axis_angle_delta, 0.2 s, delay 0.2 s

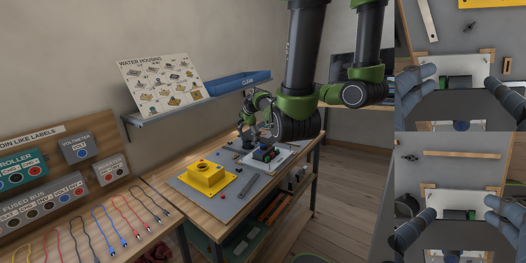R 430 -353 182, 1 -1 -100, -99 -14 -1, 60, tips 0 -39 145, 12 38 147, -12 38 146. L 445 -70 180, 0 2 -100, 99 -14 0, 60, tips 0 39 145, 12 -38 147, -12 -38 147. Base. Camera -73 654 586, 74 -58 -35, -65 -74 -16

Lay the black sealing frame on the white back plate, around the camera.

right position: 0.1 1.3 -6.2; rotation: 0.73 0.05 0.68 1.4; gripper: 6.5; thumb: 0.0 -0.6 0.1; index: 0.0 0.1 0.0; middle: 0.0 -0.1 0.0
left position: 0.0 -0.2 -5.8; rotation: -0.62 -0.08 -0.78 1.3; gripper: 6.2; thumb: 0.0 0.2 0.1; index: 0.0 0.0 0.0
base: 0.0 0.0 0.0
